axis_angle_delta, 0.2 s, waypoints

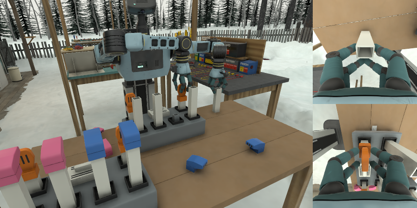R 354 93 198, 1 1 -100, 100 2 1, 24, tips 19 -20 131, 19 20 131, -19 20 131, -19 -20 131. L 314 347 132, 0 0 -100, -14 -99 0, 27, tips 19 22 130, 19 -21 131, -19 -6 127, -19 5 126. Base. Camera 1124 -362 505, -85 34 -40, 39 92 -4

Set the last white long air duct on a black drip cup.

right position: 0.0 0.0 1.7; gripper: 2.4; index: 0.0 0.0 0.0; middle: 0.0 0.1 0.0; ring: 0.0 0.0 0.0
left position: 0.0 -0.2 1.7; rotation: -0.12 0.12 0.99 0.5; gripper: 1.2; thumb: 0.0 -1.7 -0.6; index: 0.0 2.7 -1.2; middle: 0.0 1.1 -0.6; ring: 0.0 -1.0 -0.6
base: 0.0 0.0 0.0
